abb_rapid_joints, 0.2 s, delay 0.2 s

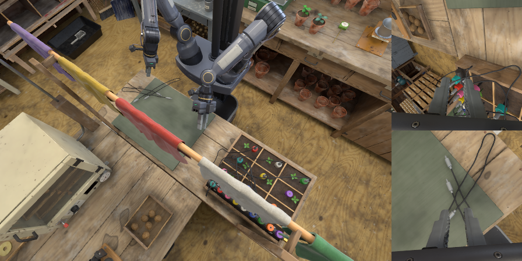R joints 16 8 45 118 -48 60 -92, 408 -173 189, 36 -15 -92, -58 -81 -9, 20. L joints -3 7 7 115 98 -41 -40, 518 285 230, 69 32 -64, -72 30 -62, 19. Torso joints 507. Base. Camera 785 496 1018, -28 -26 -92, -59 81 -5
T_ROB_R: MoveAbsJ [16.2,8.1,44.9,117.6,-48.4,60.3,-92.4], vmax, fine, tool0;
T_ROB_R: g_MoveTo 19.7;
T_ROB_L: MoveAbsJ [-2.9,7.1,7.1,115.0,98.4,-40.6,-40.1], vmax, fine, tool0;
T_ROB_L: g_MoveTo 19.3;
Set_torso [507.3];
Set_base [0.0,0.0,0.0];

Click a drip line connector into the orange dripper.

T_ROB_R: MoveAbsJ [28.2,18.5,40.7,107.6,-23.6,59.1,-98.5], vmax, fine, tool0;
T_ROB_L: MoveAbsJ [-10.0,12.9,11.2,121.3,86.0,-47.8,-59.5], vmax, fine, tool0;
Set_base [-0.1,-0.1,0.0];
